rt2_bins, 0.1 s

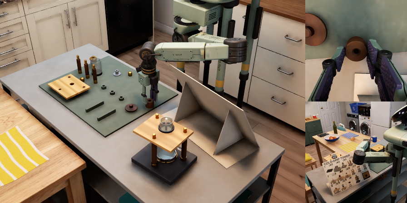R 534 54 854, 0 0 -100, -100 9 0, 39. Base. Camera 1470 1071 1828, -56 -59 -58, -72 69 -1

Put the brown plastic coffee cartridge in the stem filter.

0 131 128 137 128 128 130 192 128 128 128
